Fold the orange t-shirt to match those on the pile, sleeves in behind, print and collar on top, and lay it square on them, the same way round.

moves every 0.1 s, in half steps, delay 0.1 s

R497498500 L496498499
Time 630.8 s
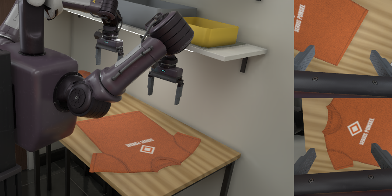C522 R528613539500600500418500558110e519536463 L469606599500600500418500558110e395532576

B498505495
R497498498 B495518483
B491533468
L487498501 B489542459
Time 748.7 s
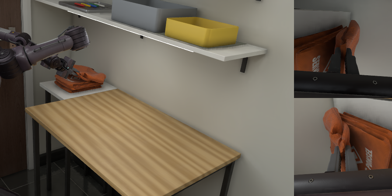C522 R417651699547551572461585465008e432577602 L390651729564551557538414534008e271593692

R486520488496500502500 L485518487
R486516488496500502500e503514507 L486516488498500503500
R488512489498500503500e502512504 L490514490498500503500
R490512490498500503500 L491510491498500503500
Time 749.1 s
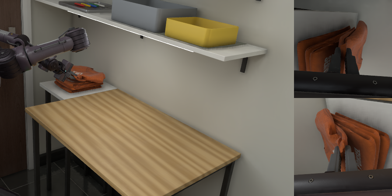C522 R414656696546553571459584463008e433580604 L387656726562555556541416537008e270595692

R490510490 L491510491
R491508491498500503500 L491508491499500502500
R491508491 L490508493
R492506494 L492506494497500500500
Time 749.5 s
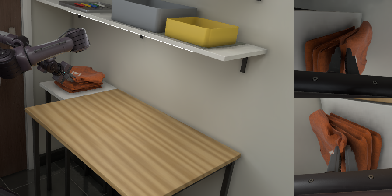C522 R412658695544555571458582462008e433580604 L386658725561556555542417537008e269595693

R493504495497500500500 L493504495
R495502497 L495502497499500502500
hold
hold
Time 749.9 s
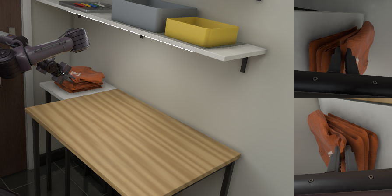C522 R411659695545556570458582462008e432580605 L385659724561557555543418538008e269596693

hold
hold
hold
L500498497
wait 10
L498498499500500500497
L498498499500500500506
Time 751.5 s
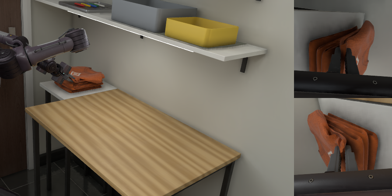C522 R411659695545556570458582462008e432580605 L385659724561557555543418538008e269596693

R498500496500500500505 L498498499500500500510
L497498498500500500506
R495498497
hold
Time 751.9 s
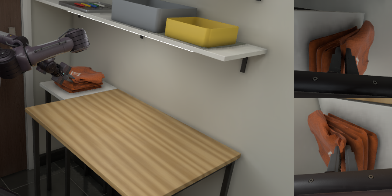C522 R411659694545555570458582462008e432581605 L385659724561557555543418538007e269596693

R497500498
hold
hold
hold
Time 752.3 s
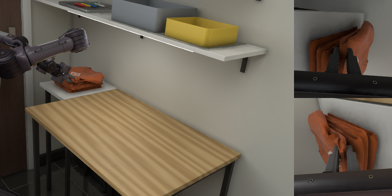C522 R411659694545556570458582462013e432581605 L385659724561557555543418538013e269596693

hold
R498498499500500500497
R498498499500500500509
hold
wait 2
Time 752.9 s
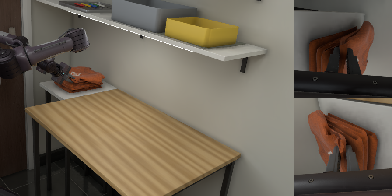C522 R411659694544556570458582461011e432580605 L385659724561558555543418538013e269596693

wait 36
R497498498500500500510 L498498499500500500509
L497498498
R495498497500500500516 L498498496500500500515
L495498497
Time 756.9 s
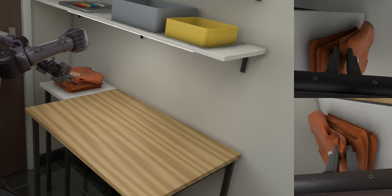C522 R411659694545556570458582462012e432580605 L385659724561558555543418539014e269596693

R493498495500500500518 L493498495501500498517
R493500493 L491504491e500496500
R491504491499500502500 L490502493
R490502490 L490502490499500502500
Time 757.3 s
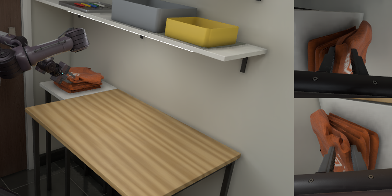C522 R410658693545555570458582462029e432580605 L384658723562557555542418538030e268594692

R485502487499500502504 L486502488499500502503
R482500484 L483500486
R480502483 L482500484
R481502482 L480500483
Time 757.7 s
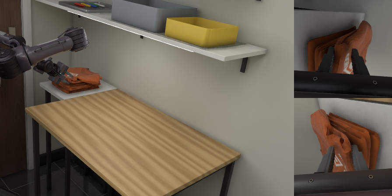C522 R408658691545555570458582462033e431580606 L381658721561557555542418538033e266594692

R480500481 L478500482
R480498481 L480498483
R483498483500500500503 L483496486500500500503
R486496488e490490510 L486496488
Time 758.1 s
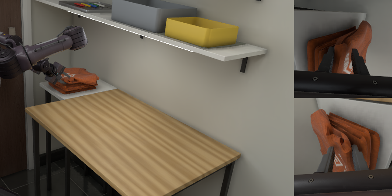C522 R404657687544555570457582462033e429579609 L377658717561557555542418538033e262594692

R490494490498500499504 L491492491500500500505
R495488494498498499500 L497486498502500501500
R498480499498498499506 L501480498503502502506
R503474500498498496500e495474489 L503476500503504502500
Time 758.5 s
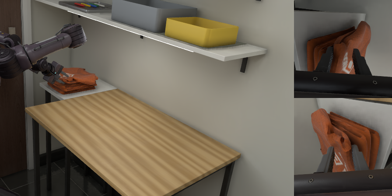C522 R403655686544556570458582461033e428576609 L376655716561557555543418537039e261593692

R506472499496496492508e488462489 L502470501505506503500
R506468499494494491500 L500468503507506505500
R504468498494492491503 L503468502508506506504
R506470499494492491500 L506470502510508507500e508478496
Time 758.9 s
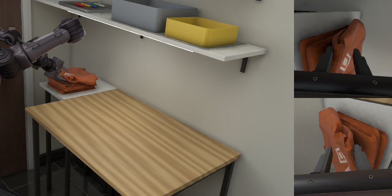C522 R404649687544556570465583456043e427570605 L377649717562557555548418531043e261589692

R507474500494494491500 L506474502509508509500
R507480500494494491500 L505480503508508506500
R507488500494494491500 L502488504507506505500
L499494502
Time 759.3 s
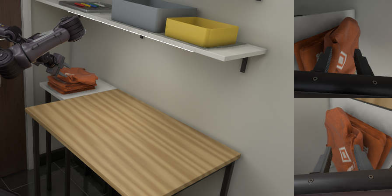C522 R406645687545556570472583451043e427568603 L378645718562556555553419524043e262586691

R498498499501498498503 L501498498502502501503
L500498497500500500503
R498498499500500500500 L498498499500500500503
R498498499 L498498499500500500503
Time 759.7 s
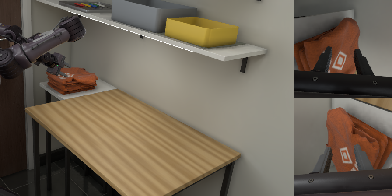C522 R406645687545556570475583450046e428568602 L378645718562557555554419523043e262586691

L497500500500500500503
hold
hold
L498498496
hold
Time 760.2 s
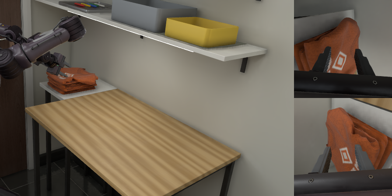C522 R406645687545556570474583450046e428568602 L378645718562557555554419523046e262586691

hold
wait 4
R501498498
hold
R498498499
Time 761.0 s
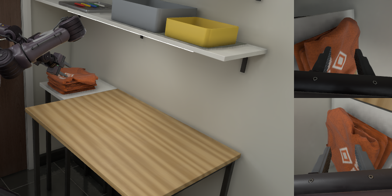C522 R406645687545556570474583450046e428568601 L378645718562557555554419523046e262586691

hold
hold
R498500499498500499500 L500498500502500501500
R502500501498498496500 L502498501503502502500
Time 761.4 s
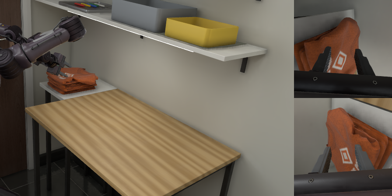C522 R406645687545556570474583450046e427568602 L378645718562557555554419522046e262586691

R503498502496494495500 L502498504505506503500
R506498502495492494500 L504500505507508505500
R509498504493492490500 L507498507508508506500
R510498507491490489503 L507498510509510509503
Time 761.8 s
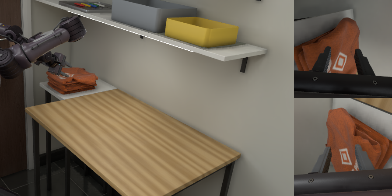C522 R407645688544556570479582447046e428568600 L379645719562556554557420518046e262585691

R509498509489488487500 L508498513510514510500
R510498510490488486505 L509498511512516511505
R513498509490486483500 L511498513515516513500
R516498512488484482506 L512498514515516513500
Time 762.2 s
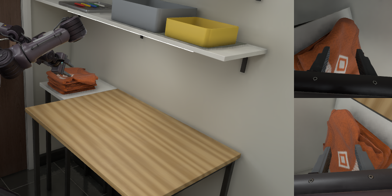C522 R410645690544557569492579440048e429567599 L381645722563557553564424506051e264584690

R518498513486482482500 L513498516515518513500
R516500512484482481500 L513500516517520514505e517488497
R517498514485482480500e504504498 L513498516517520514500e521486495
R517498514485480480505 L513498519518520516500
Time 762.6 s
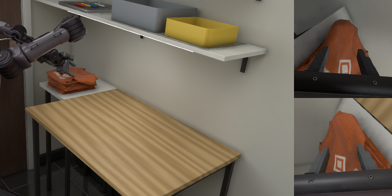C522 R414645694543559569514571431054e429567597 L385645726564558550572433484056e268581690

R517500514485480480500 L513500519518520516500
R518498516483480478500 L514498518518520516505
R518498516483480478500 L513498519520522517500
R520498514485480477505 L515498520518522516503
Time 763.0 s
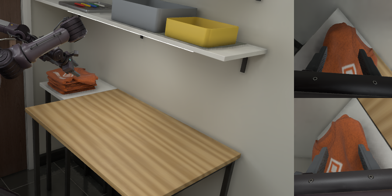C522 R419645697542560568536558427059e429566597 L389645731565559548576446464061e272579689

R518498513485480477500e497500508 L516498519518520516500
R518498516483480478500e501508508 L514498518518520516500
R517500514483480478500 L514498518518522516500
R517500514485482480505 L513498519518520516505
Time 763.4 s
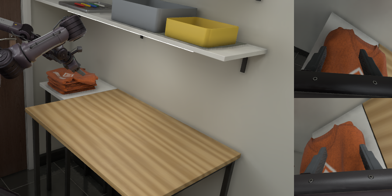C522 R423645701542562567553543427064e429566597 L392645735565560547575460447064e276578688

R517498514487482481500e503510510 L512498518517518514500
R516498512486482482500e510520507 L510498517517518514500
R516498512486484482500e500508510 L510498517517518514500
R514498512487484484503e492500514 L512498514514516512503
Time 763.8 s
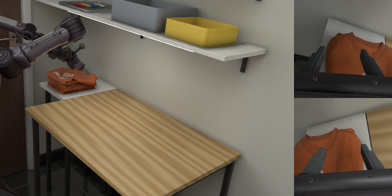C522 R428645704542563565570523433069e429568599 L396645740565562545568479430069e283576686

R510498510489486485500e494498513 L508500513512514511500
R510498510490488486500e494500513 L506498512512514511500
R510498507490488486500e497504510 L507498510510512510500
R508498506492490487503e500508510 L506498509510510507503e517512500
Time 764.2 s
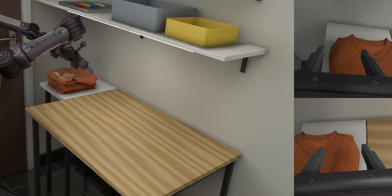C522 R430645707542564564578511438072e428567600 L398645743564563543562491422072e287576685

R507498505494492491500 L505498506508508506500e513516502
R504498505495494494500 L501498506505506506500e510516503
R500496503498496496500 L500498503503504502500
R498498499500498497500 L499498502502502501500
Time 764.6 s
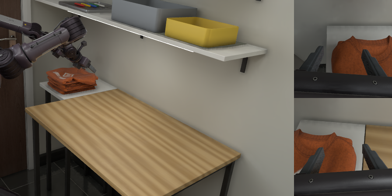C522 R433645709543564564583501444075e428568601 L400645745563564543557499418075e289578685

hold
L497498498
hold
hold
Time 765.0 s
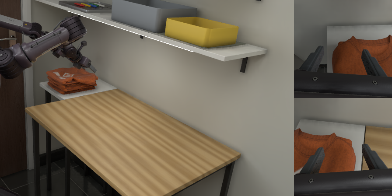C522 R433646708543564564583500444075e428567601 L400645745563565543556500417075e289578685

hold
R497500500500500500497 L498500499501500498497
R499504502 L501504498500500497489
R500510503502500501500 L503510500
R502514504505500503482 L503514500497500498480
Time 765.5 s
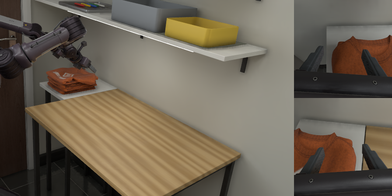C522 R433646709543564564583500444072e428568601 L400646745564564543556499417075e289579685

R502516504505500503500 L506518499495500497500
R501518506503500502491 L506518499495500497482
R501518506503500502500 L507520497498500496500
R499518504505500503497 L506518499498500496496
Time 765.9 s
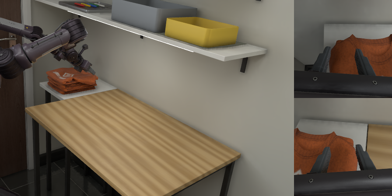C522 R434651710541563566583504444049e429570602 L402651745565564541556495417048e291582686

R499516502 L503516500
R500514500 L501512498498500499500
R498512499 L500512497
R497510498 L497510498
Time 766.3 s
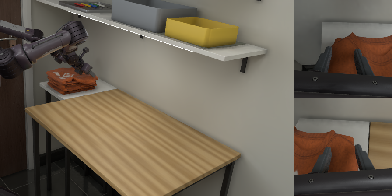C522 R434655711540563567583506444046e430572603 L403655745566564540556493417044e292585686

R498508499 L496508499
R497508500 L496506499
R496506499 L497506500
R497504498 L496506499
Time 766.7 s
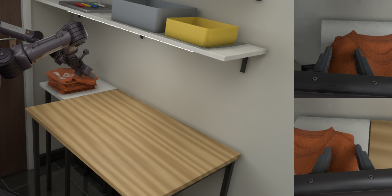C522 R434657711540563567583506444046e430573604 L403657745566564540556493417044e292587686

R498504499 L497504498
L497502498
hold
R497498498
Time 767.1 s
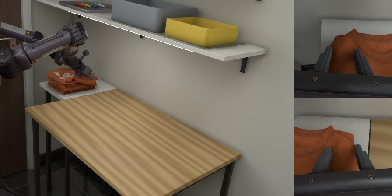C522 R434658711540563567583506444046e430574604 L403658745566564540556493417044e292587687

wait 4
R498500499 L498500499
R497502500499500502496 L498502499500500500496
L497502498
R496500499500500500491 L497502498501500498492
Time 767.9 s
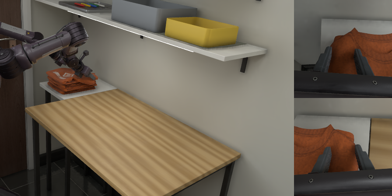C522 R434658711540563566583507444046e430574604 L403658745566564540556493417044e293588687

R496500499 L498500496
R496500499501500498490 L498500496500500500490
R497498500500500500497 L498498496500500500496
R494500501500500500494 L501498496500500500494
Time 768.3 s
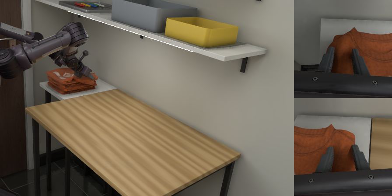C522 R434659711540563567583507444035e430574604 L404659745567563540556493417032e292588687

R494498501 L501498496
R494498501500500500495 L499500494500500500496
R493498503 L499500494
R494500501500500500496 L501500496500500500496
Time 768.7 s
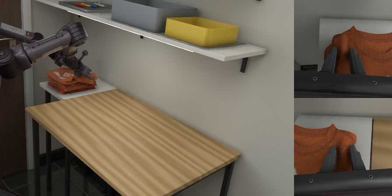C522 R433659712540563567583507444026e429574605 L404659744567563540556493417024e292588687

R494500501 L502500494
R494500501 L500500493
R493500503 L503500492
L503500492
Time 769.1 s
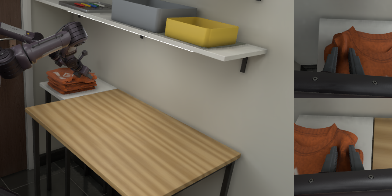C522 R432659712540563567583507444022e429574606 L404658744566563540556493418021e293588686

hold
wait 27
R497498500
R497496500 L498498496
R496494499500500500495 L498496496499502502497
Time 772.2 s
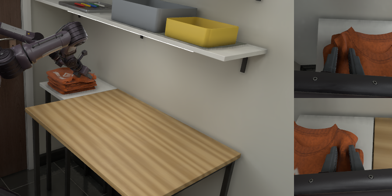C522 R432658713540563567583507444022e429574606 L405658743566563540556493417020e293588686

R496492499 L501494496
R494492501500500500490 L501492496498500499493
hold
R496494502500500500490 L498496496500500500491
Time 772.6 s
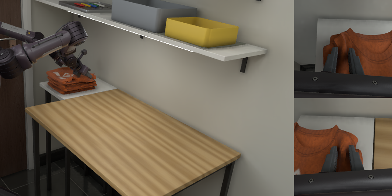C522 R431658713540563567583507444016e429573606 L405657743567564539556493417013e293587686

R496496502500500500496 L498496496
R494496501500500500494 L499496494501500498495
R494496501498500499495 L501496496
R494496501 L501498496500500500500
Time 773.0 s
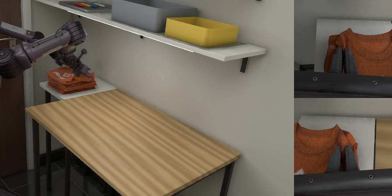C522 R431657713540563567583507444009e428573607 L406657742567563539556493417005e293587686

R494498501 L499498494
R494498501 L499498494
hold
hold
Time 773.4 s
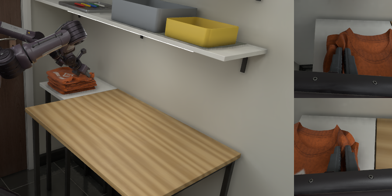C522 R430657714540563566583507444008e428573607 L406657741567563539556493417005e293587686

hold
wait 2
R497496498503500500500 L497494498501500498500
R497492498506500499500 L497490498501500496500
R497486498506500499500 L497486498501500496500
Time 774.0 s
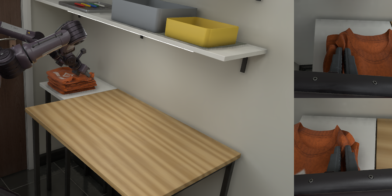C522 R430657714540563567583507444008e428573607 L406657741567563540556493417005e293586686

R497480498506500499500 L494482498500498493500
R497476498508500499500 L494476498501498491500
R495476497511500498500 L495474497503500490500
R495476497511502498500e506504492 L496474495503500490500
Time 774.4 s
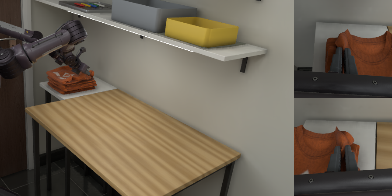C522 R429653714541558571583510445008e429572604 L406653741570559541556490418005e289585687

R495474497511502498500e506504492 L494474498500498490500
R497476498510500497500e503502495 L495478497500500490500
R497480498507500497500 L497480498501500491500
R497486498506500499500 L497486498
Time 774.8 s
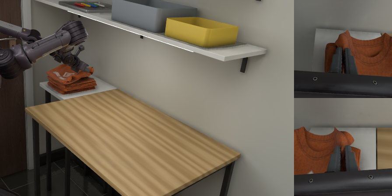C522 R429648713542552574582512445008e430572602 L405648740574553541555487418005e285585688

R497490498 L496490499500500497500
R498494499503500500500 L497494498501500498500
hold
hold
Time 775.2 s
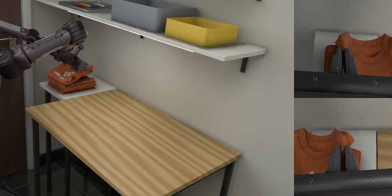C522 R429646713542550576582514445008e430572601 L405646740575551542555486418005e285584688

R497498498
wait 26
R498500499497500500500 L498500499
R498504499 L498504499499500502500
R498510499496500499500 L498510499499500504500
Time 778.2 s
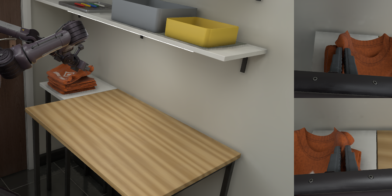C522 R429646713542551575582513445008e430571601 L405646740575551542555487418005e285584688

R500516500493500500500 L500514500500500507500
R500520500492500501500 L499518502499502509500
R500522500490500503500 L497520500499502509500
R500522500490498503500 L498520499499500509500
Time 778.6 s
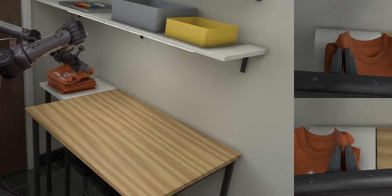C522 R429651713542555572582511444008e429572604 L406650741572556541555489417005e288585687

R499520502492498501500 L500520500497500510500
R500520500492500501500 L500518500499500509500
R500518500492500501500 L498516499500500507500
R497512500493500500500 L497512500499500504500
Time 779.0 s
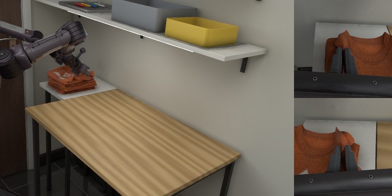C522 R430655714540560569583509444008e428573606 L406654741568561540556492417005e291586687

R498506499496500499505 L498506499499500504500
R498504499
R500504497500500500511
R500504497
